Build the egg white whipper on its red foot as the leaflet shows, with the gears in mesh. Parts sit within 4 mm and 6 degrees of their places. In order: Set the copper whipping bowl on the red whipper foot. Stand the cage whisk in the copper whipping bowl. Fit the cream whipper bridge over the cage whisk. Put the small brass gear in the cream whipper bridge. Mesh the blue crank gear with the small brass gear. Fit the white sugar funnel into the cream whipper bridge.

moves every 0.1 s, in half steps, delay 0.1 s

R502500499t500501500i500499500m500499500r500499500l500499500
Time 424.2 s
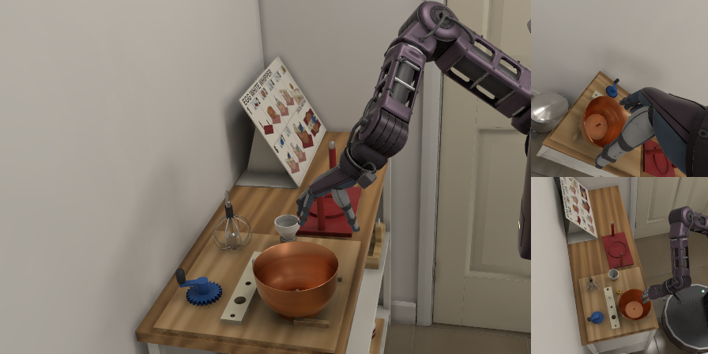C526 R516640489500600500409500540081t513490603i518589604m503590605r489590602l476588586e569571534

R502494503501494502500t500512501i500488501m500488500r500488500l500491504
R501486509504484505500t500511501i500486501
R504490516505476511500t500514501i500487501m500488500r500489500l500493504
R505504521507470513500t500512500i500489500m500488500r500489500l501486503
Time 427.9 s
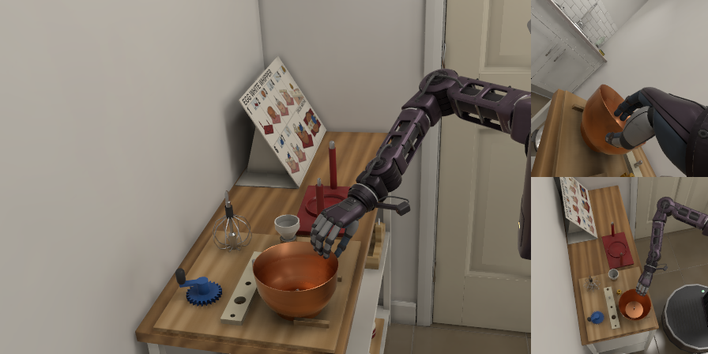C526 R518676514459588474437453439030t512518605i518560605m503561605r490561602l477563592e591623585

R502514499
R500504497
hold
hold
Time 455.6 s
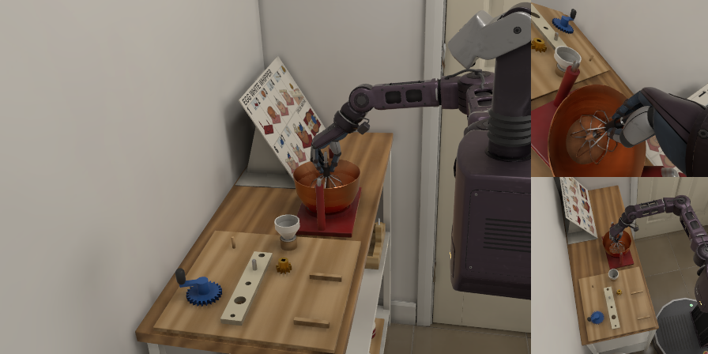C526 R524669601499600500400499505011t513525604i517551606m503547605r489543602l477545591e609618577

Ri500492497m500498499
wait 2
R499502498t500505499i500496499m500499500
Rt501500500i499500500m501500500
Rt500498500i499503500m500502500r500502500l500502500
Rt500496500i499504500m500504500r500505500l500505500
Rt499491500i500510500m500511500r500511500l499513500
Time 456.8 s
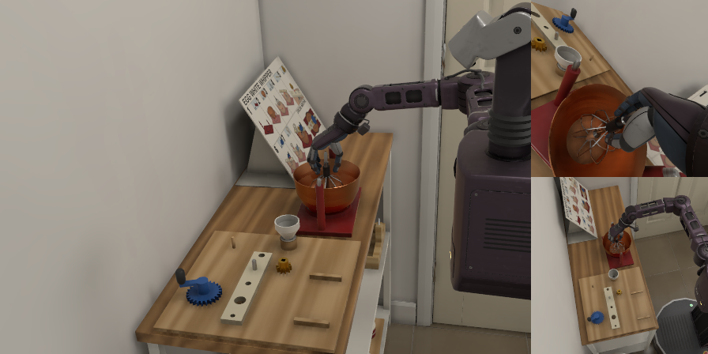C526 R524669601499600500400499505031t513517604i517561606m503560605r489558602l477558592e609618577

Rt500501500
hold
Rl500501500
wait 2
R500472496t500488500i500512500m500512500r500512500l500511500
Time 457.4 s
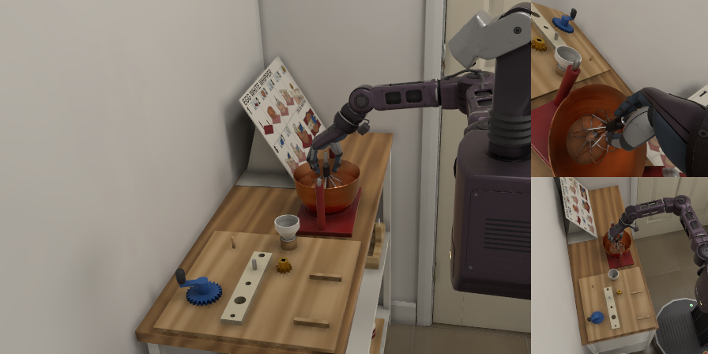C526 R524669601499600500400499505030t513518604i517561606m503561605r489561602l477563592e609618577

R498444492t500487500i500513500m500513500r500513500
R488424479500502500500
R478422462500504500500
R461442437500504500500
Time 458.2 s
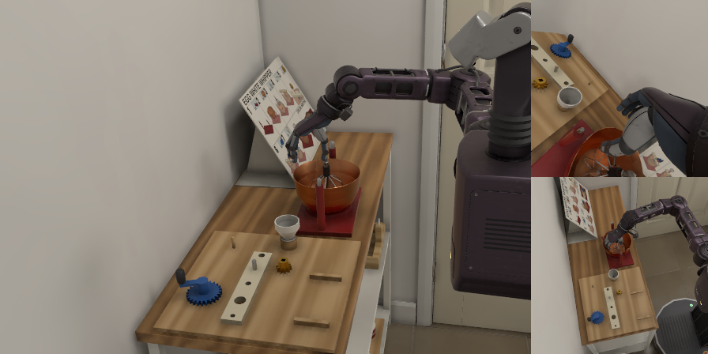C526 R510653579499600500401499512056t513505604i517573606m503573605r489574602l477574592e600617579

R444528410500506500500
R446528409500506500500
R446528409500506500500
R446528409500508500500
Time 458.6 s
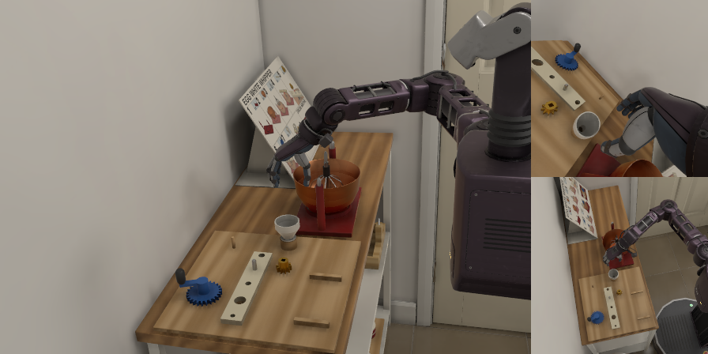C526 R498659561500600500401500516056t513505604i517573606m503573605r489574602l477574592e585619579

R446528409500508500500
R446528409500506500500
R445528412500506500500
R445532412500508500500e404472468
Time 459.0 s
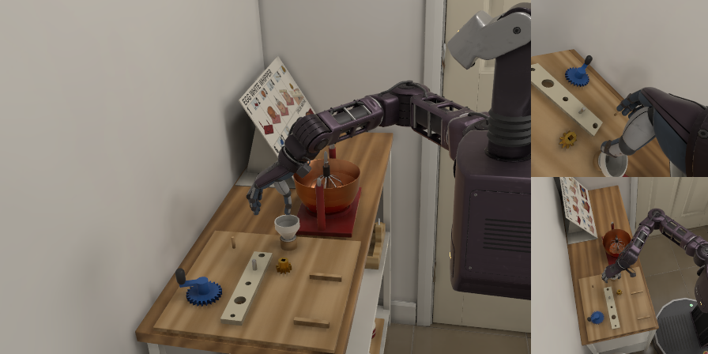C526 R486666542500600500402500522056t513505604i517573606m503573605r489574602l477574592e565622575

R447536411500508500500e406468458
R452542419501506502500
R459556427500504500500
R472560454500504500500
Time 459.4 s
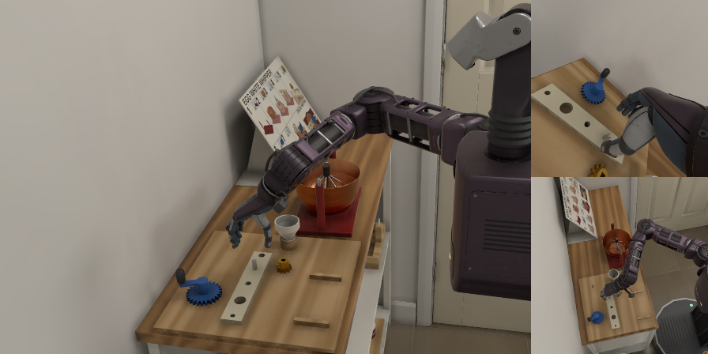C526 R475676524501600500404501526056t513505604i517573606m503573605r489574602l477574592e546621566

R487554475
R497534490
hold
hold
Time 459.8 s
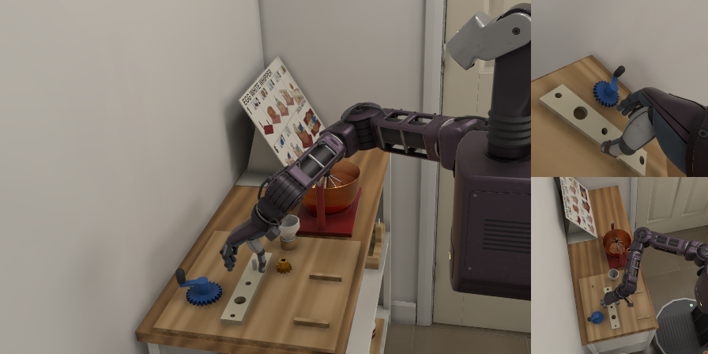C526 R473683522500600500404500527056t513505604i517573606m503573605r489574602l477574592e543626563

hold
hold
hold
R503498498
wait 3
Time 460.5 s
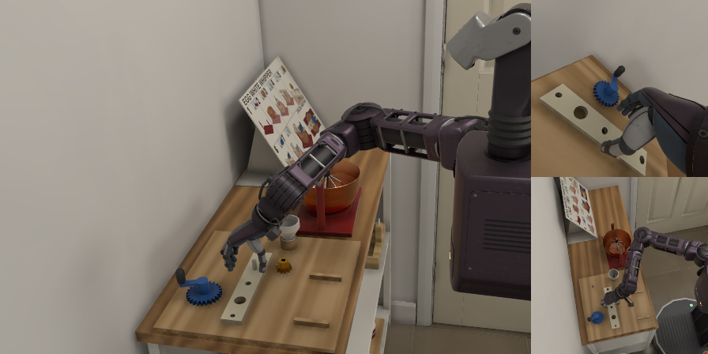C526 R474683522500600500404500527056t513505604i517573606m503573605r489574602l477574592e543626563

R502516499
R502532499
R501542497
R501542497e496518493
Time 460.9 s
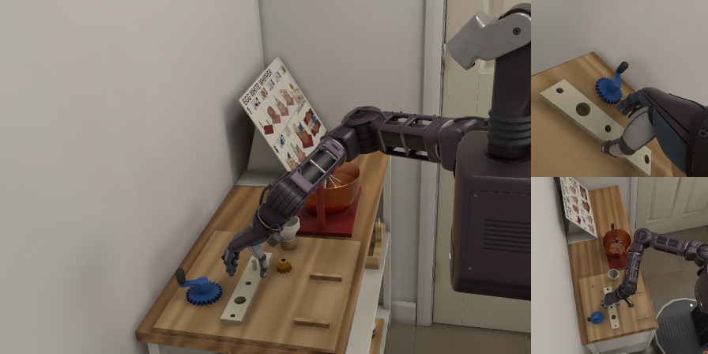C526 R474689522500600500404500527056t513505604i517573606m503573605r489574602l477574592e543630562

R501534497
R501522497
R501512497
hold
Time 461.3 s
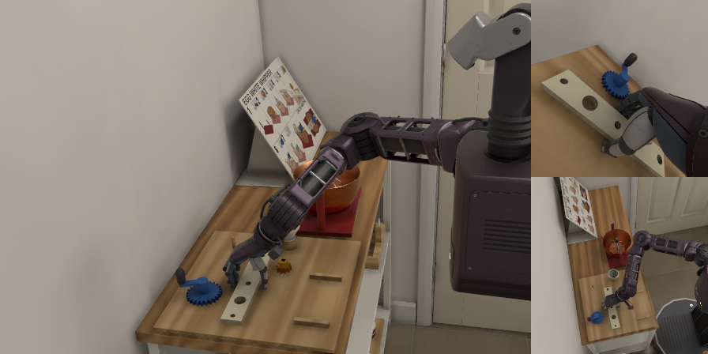C526 R474695522500600500404500527056t513505604i517573606m503573605r489574602l477574592e543632561

hold
hold
Rt500513500i500489500m500488500r500488500l500489500
hold
Ri500489500m500489500r500489500l500496500
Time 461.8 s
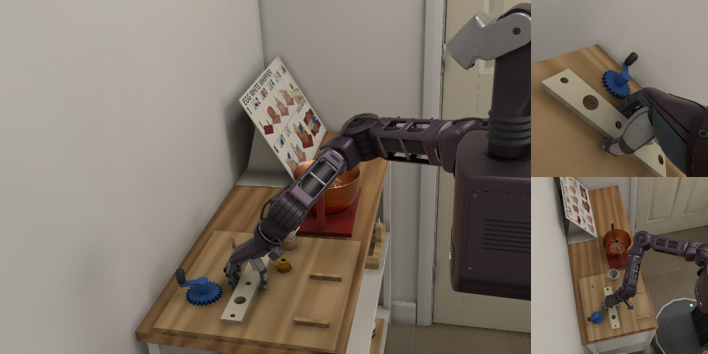C526 R474695522500600500404500527041t513512604i517566606m503566606r489566602l477565592e543632561

Rt500504499i500502499m500502499r500499500l500501500
Rt500513498i500499499m500501499
Rt501521496i500495499m500499499
R502488499i500492499m500496499r501497499
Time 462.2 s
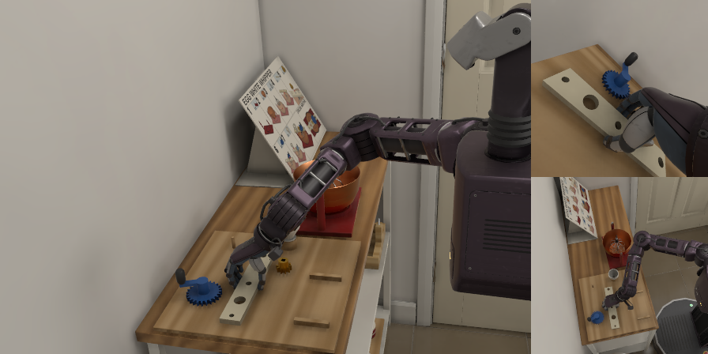C526 R474695522500600500404500527040t513515604i517567605m503567605r489567603l477566592e543632561

R502470499t500520495i500488498m500491498l500497500
R502450499t500519496i500487498l500496500
R505430501
R511416514t500520495
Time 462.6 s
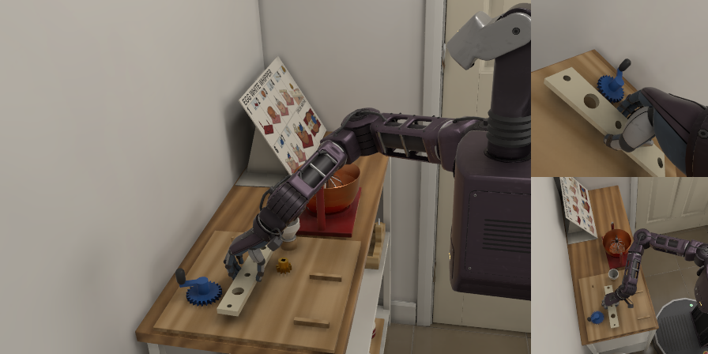C526 R474685522500600500404500527039t514515604i517566605m503566605r490566602l477562592e544627563

R521406527e530444527
R531412544e546444535
R541422562
R548436574
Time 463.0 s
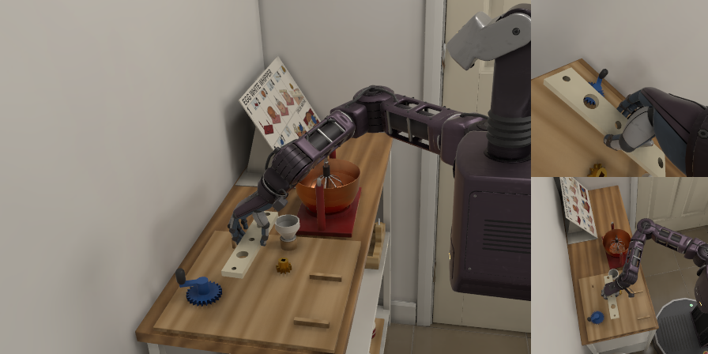C526 R480667532500600500404500527039t514515604i517566605m503566605r490566602l477562592e554617570

R555450581500498500500
R558460586
R559466588
R556466587
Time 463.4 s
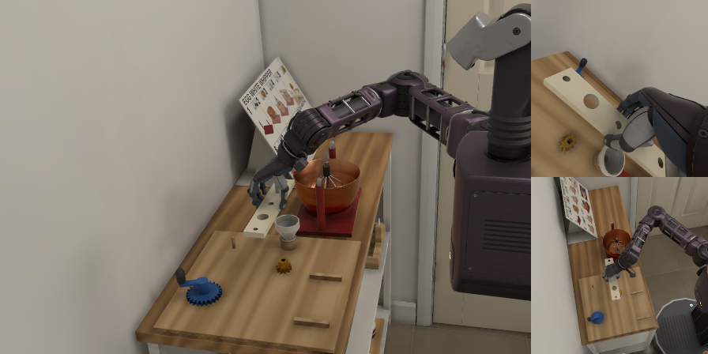C526 R492658550500600500404500526039t514515604i517566605m503566605r490566602l477562592e574615578

R555466586
R555466586499500498500
R558468586t499521495
R558468586501498497500
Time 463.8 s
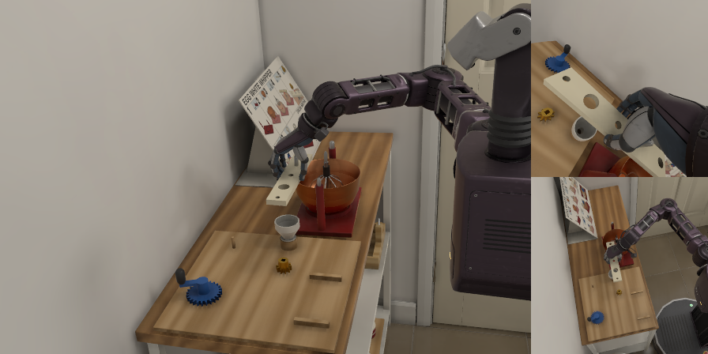C526 R504652569500600499404500526039t514515604i517566605m503566605r490566602l477562592e592615579

R556466587
R555468586
R556474587
R553488582
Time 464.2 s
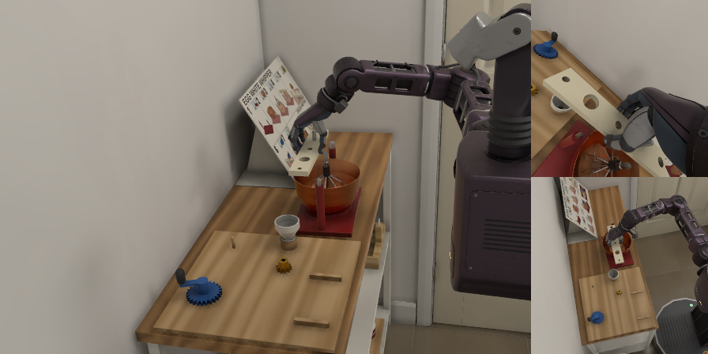C526 R517645588501600499403501525039t513515604i517566605m503566605r490566602l477562592e604616578

R547506572
R534522550
R517528525
R504526507
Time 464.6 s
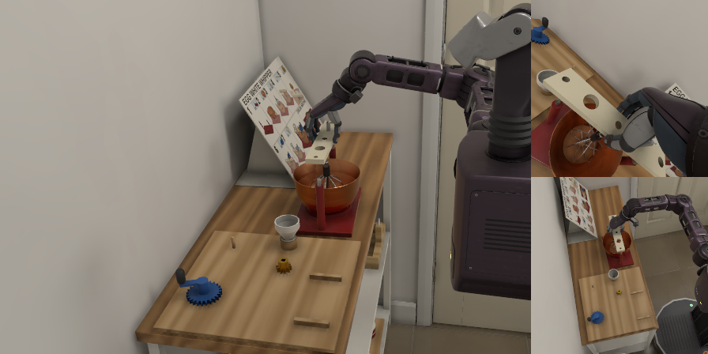C526 R524649600501600499403501525039t513515604i517566605m503566605r490566602l477562592e609617577

R500514500
R501506497
hold
hold
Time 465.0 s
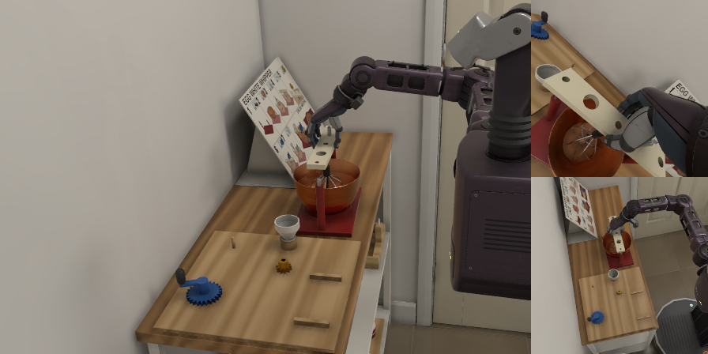C526 R524652600501600500403501525039t513515604i517566605m503566605r490566602l477562592e610617577

R499498498
hold
R499500498500496500500
R498504497502494499500
R498508497502494499500
R498510497
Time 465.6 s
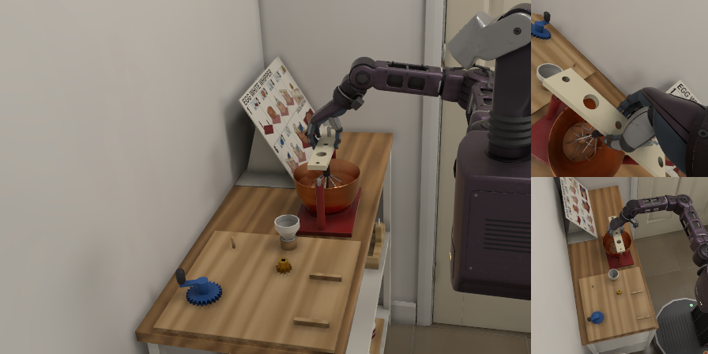C526 R524652600502600500403502523039t513515604i517566605m503566605r490566602l477562592e609617577

R499510498
R501510497
R501508497
R501508497
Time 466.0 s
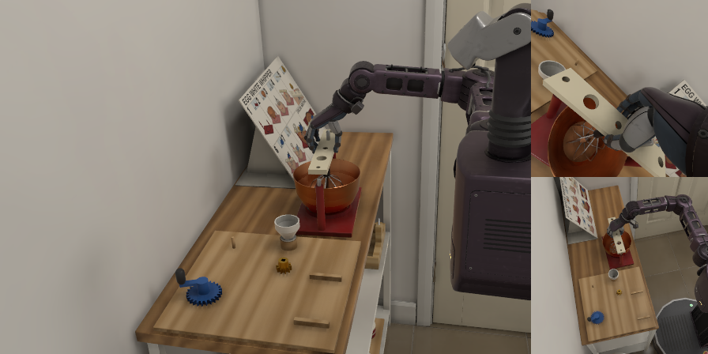C526 R524655600502600500402502522039t513515604i517566605m503566605r490566602l477562592e610617577

R501510497
R501510497
R499510498
R499508498
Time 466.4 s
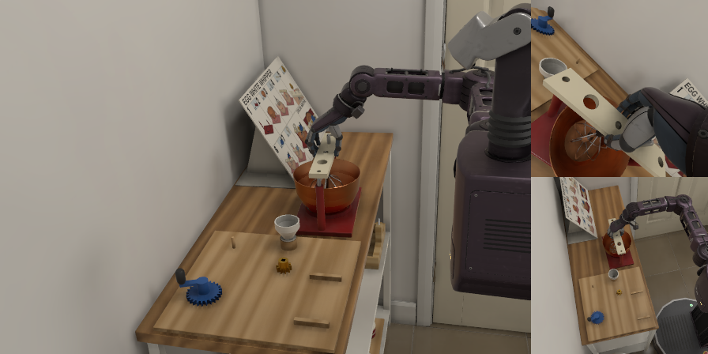C526 R524658600502600500402502522039t513515604i517566605m503566605r490566602l477562592e610618577

R499510498
R501510497t499521495m501492499r500497500
R501510497
R501508497
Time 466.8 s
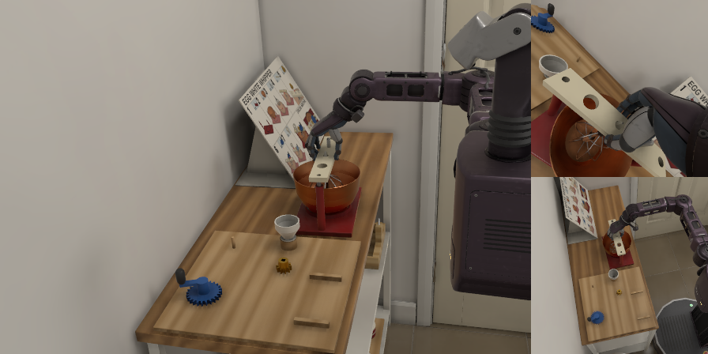C526 R524660600502600500402502522039t513515604i517566605m503566605r489566602l477562592e610618577

R499508498
R499510498
R501510497
R501510497
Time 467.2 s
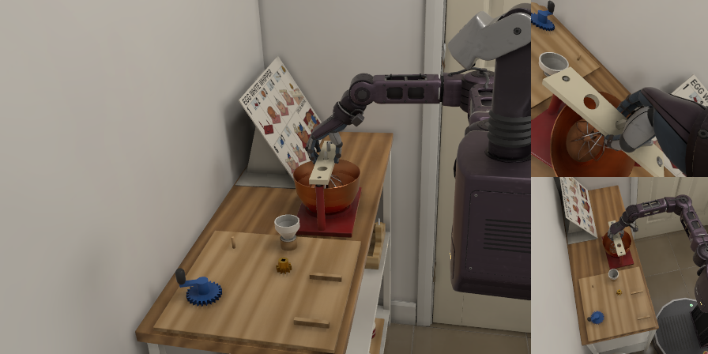C526 R524663600502600500402502522039t513515604i518566605m504566606r489566602l477562592e610618577

R501506497
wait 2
R501504497t500511498i500494499m500496499r500498500
Rt500501500i500500501m500499500r500500501
Rt500498500i500502500m500502500r500502500l500502500
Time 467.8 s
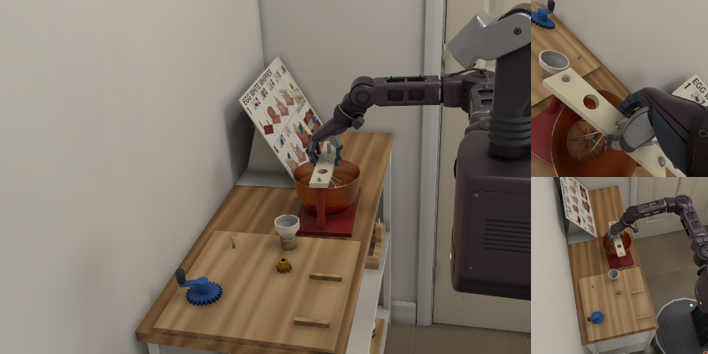C526 R524664600501600501402501522040t513514604i518567605m503567606r489567603l477562592e610618577

Rt500496500i500504500m500504500r500504500l500505500
R499502498t500491500i500507500m500508500r500508499l500512500
Ri500507500r500505499l500510500
Rt500495500i500502500m500502500
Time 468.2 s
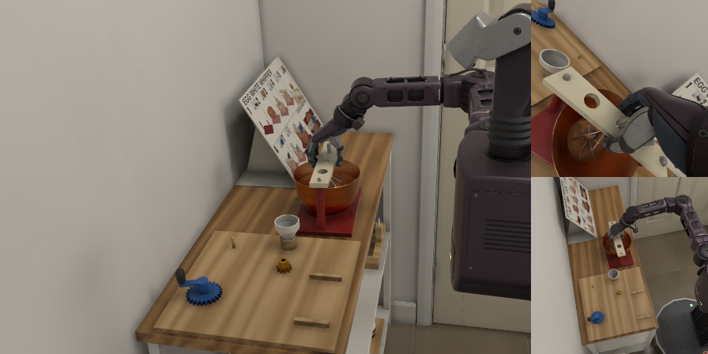C526 R524664600502600500402502522055t513507604i518574605m503574606r489573602l477573592e610618577

Rt500499500l500501500
hold
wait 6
R497474495
R494446490
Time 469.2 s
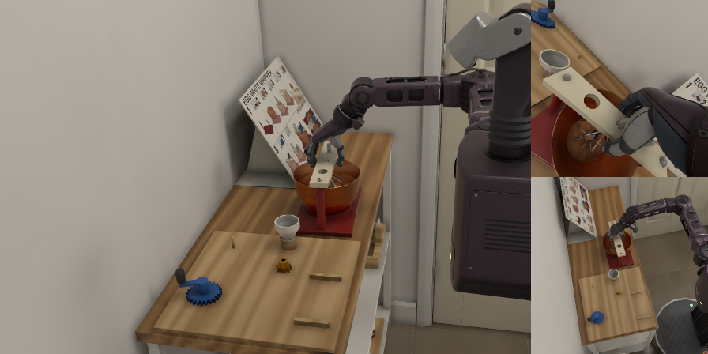C526 R524662600502600500402501522055t513506604i518573605m503573606r489573602l477574592e610618577

R487432470500496500500
R477436449500494500500
R465464425500490500500
R458496409500488500500
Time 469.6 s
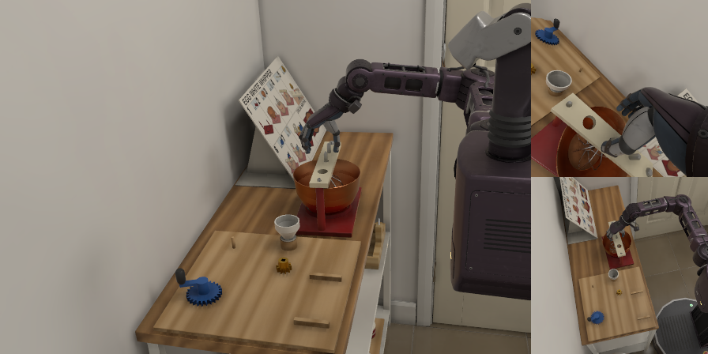C526 R519650590501600500402501518055t513506604i518573605m503573606r489573602l477574592e607617578

R456520405500488500500
R456532405498490501500
R458538409498490501500
R458538409500488500500
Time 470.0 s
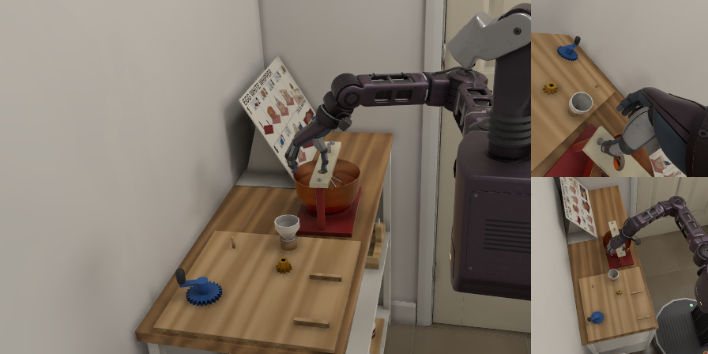C526 R510656571501600500400501510055t513506604i518573605m503573606r489573602l477574592e599617579

R458538409500488500500
R457538407498488501500e438504502
R458540409498490501500e433506498
R460544412500490500500e429512493
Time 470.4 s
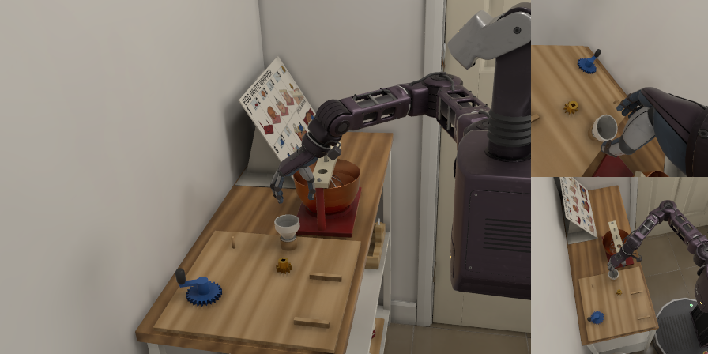C526 R500665552501600500400501501055t513506604i518573605m503573606r489573602l477574592e585619579

R464556419500490500500
R468562431499492503500
R480562454499494503500
R493554476
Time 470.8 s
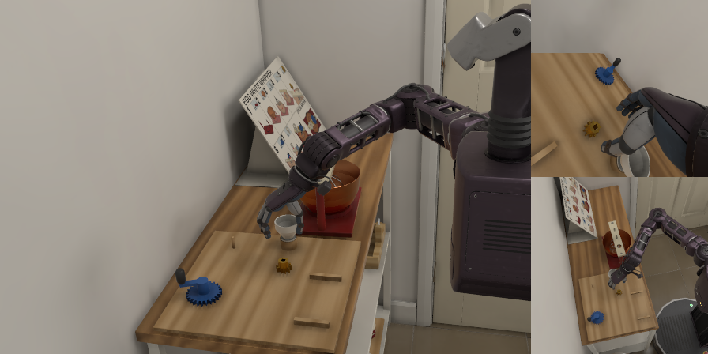C526 R494676538501600500400501496055t513506604i518573605m503573606r489573602l477574592e574623577

R499532491
R500510496
hold
hold
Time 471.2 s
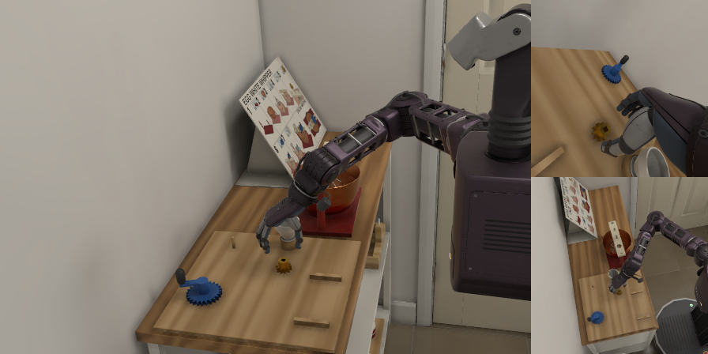C526 R493682536500600500400500495055t513506604i518573605m503573606r489573602l477574592e571627576

R502514499t500506500i500494500m500494499r500494500l500496500
R502528499t500503500i500499500m500499499l500495500
R499536498t500510500i500495500m500498500r500494500l500495499
R499536498t500505500i500495500m500495500r500495500
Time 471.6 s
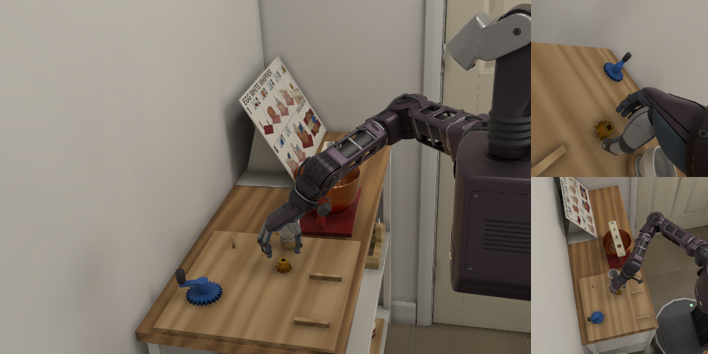C526 R493687536500600500400500495048t513510604i518570605m503570605r489568602l477569592e571629576

R501530497t500504500i500495500m500495500r500495500l500496500
R501520497t500503500i500495500m500495500
R502512499t500503500i500498500m500499500
Rt501512498i500494499m500498499
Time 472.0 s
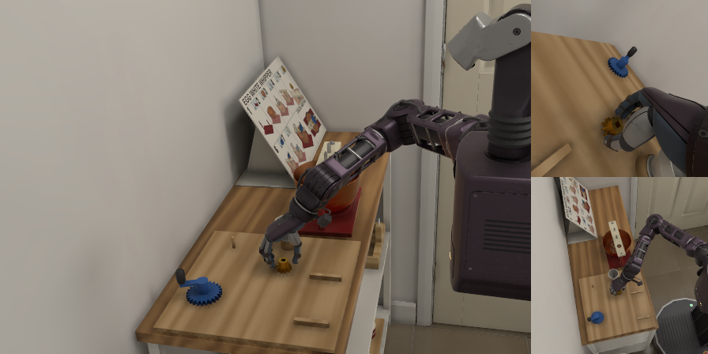C526 R493692536500600500400500495036t513515605i517564605m503565605r489563602l477565592e570631575

Rt500503500i500498500m500499500
Rt501509498i500494499m500496499
Rt499501501i500496501m500496501r500496500l500496500
Ri500496500m500496500
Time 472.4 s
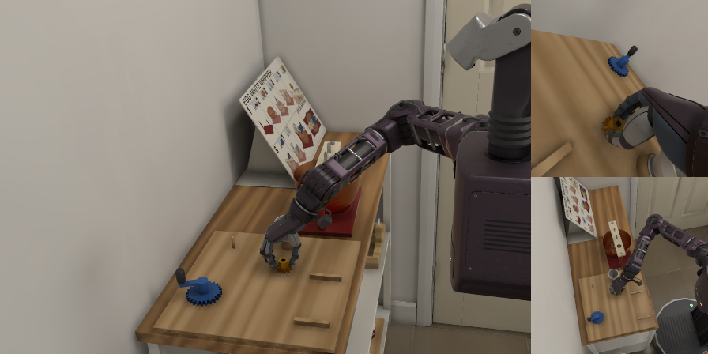C526 R493692537500600500400500495024t513524603i517558605m503562605r489562602l477564592e570632576

Rt499500501i500496501m500496501r500496500l500496500
Rt500503500i500495500m500495500r500496500l500496500
Rt500504500i500495500m500495500r500496500l500496500
Rt500502500i500499500m500495500r500496500l500495500
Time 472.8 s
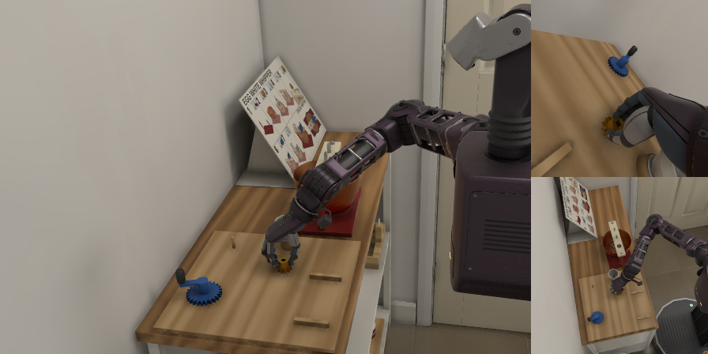C526 R493692537500600500400500495019t512524605i518555606m503556605r489557602l477559592e570631576

Rt500499500m500495500r500496500l500495500
Rm500495500r500496500l500495500
Rt500503499i500496499m500500499r500493500l500493500
Rt501509498i500494498m500500499
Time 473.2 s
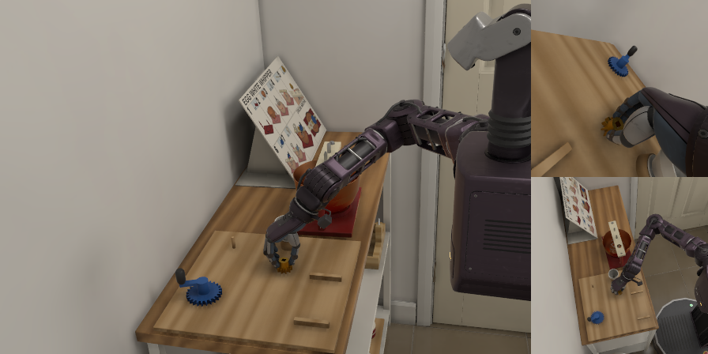C526 R493692537500600500400500495018t512522605i518554606m503552606r489551602l477552592e570631576

R501496497t501510498
R501480497t501507499i500495499m500499500
R499460498t501507499i500494499m500498500
R502440499t501507498m500497499e506468506
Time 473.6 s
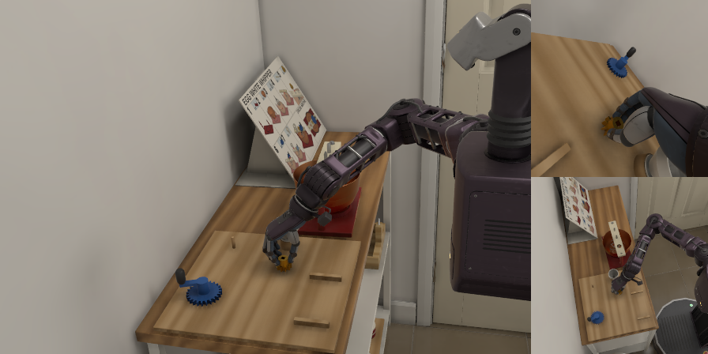C526 R493688537500600500400500495017t513525605i518554606m503554605r489547602l477549592e571630576

R504424502t501509497i499493498e509460507
R509412515500498500500t501510497m500497499e521458508
R516406530500496500500t501511497i499492498m500496499e537458511
R525410550500494500500t501512497
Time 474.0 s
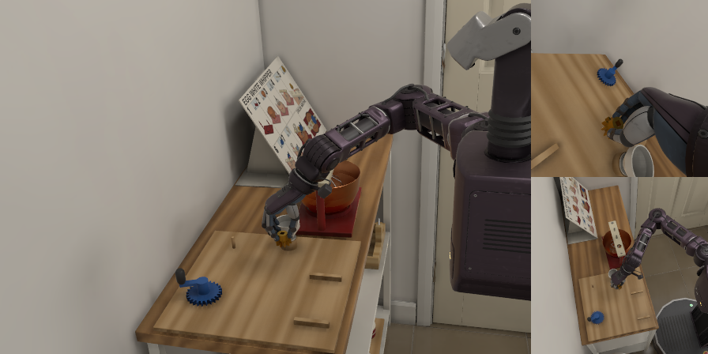C526 R495670540500600500400500494016t513525604i518554606m503553605r489547602l477549592e576621578

R534422566500492500500
R541440580499492498500i500492497
R543456588499492498500
R544466595502490499500
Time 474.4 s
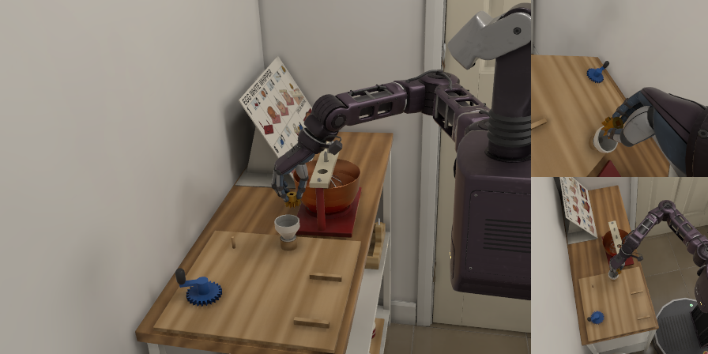C526 R503657557500600499401500488015t513525604i518553606m503553605r489547602l477549592e590617579

R545468596502490499500
R546470594500490500500
R544472595500490500500
R545472596502490499500
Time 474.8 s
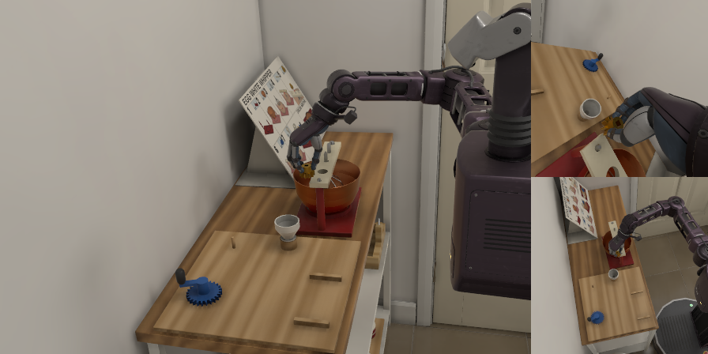C526 R513651578500600499402500481015t513525604i518553605m503553605r489547602l477549592e601616579

R546474594502492499500
R540482583502492499500
R535490570502492499500
R524502548
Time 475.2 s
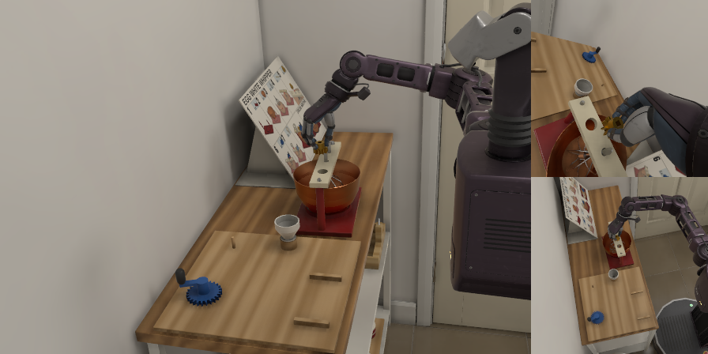C526 R522647596500600499403500474015t513525604i518553605m503553605r489547602l477549592e603616578

R515512529502498499500
R505512513
R502506503m501496498
hold
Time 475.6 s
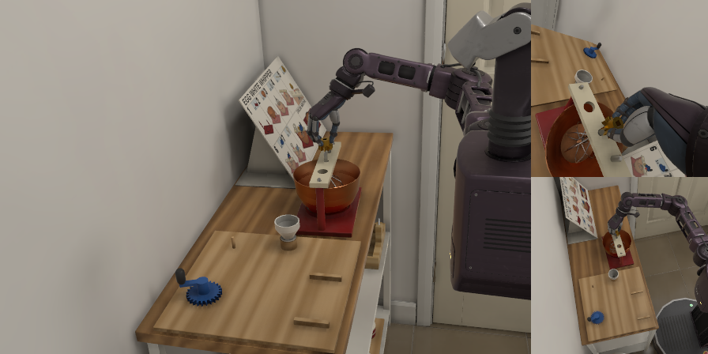C526 R524649601501600500404501473015t513525604i518553605m503553605r489547602l477549592e603616578

hold
hold
R499500498501498502500
R499504498502498503500
